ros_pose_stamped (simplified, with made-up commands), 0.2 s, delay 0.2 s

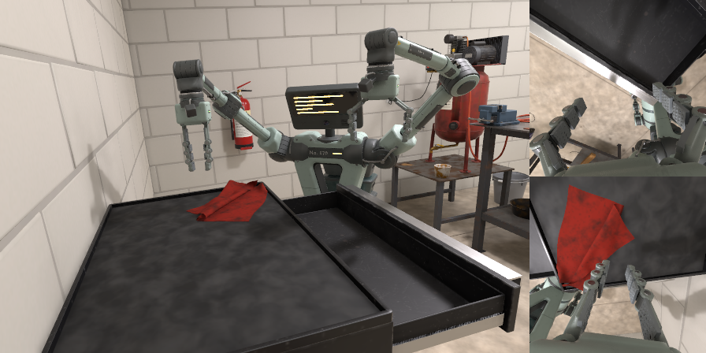R 663 -164 1076, 5 3 -100, 41 -91 -1, 33. L 459 266 1110, 0 0 -100, 0 -100 0, 116. Camera 1367 451 1291, -83 -49 -28, -49 87 -7
right_pose: {position: {x: 0.6632, y: -0.1637, z: 1.0762}, orientation: {x: -0.977, y: -0.210, z: -0.027, w: 0.012}}
right_gripper: {position: 0.0328}
left_pose: {position: {x: 0.4586, y: 0.2657, z: 1.1105}, orientation: {x: -1.000, y: -0.001, z: -0.001, w: 0.000}}
left_gripper: {position: 0.1160}

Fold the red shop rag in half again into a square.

right_pose: {position: {x: 0.6831, y: -0.1737, z: 1.0795}, orientation: {x: -0.984, y: -0.174, z: -0.033, w: 0.007}}
left_pose: {position: {x: 0.4587, y: 0.2658, z: 1.1103}, orientation: {x: -1.000, y: -0.001, z: -0.001, w: 0.000}}
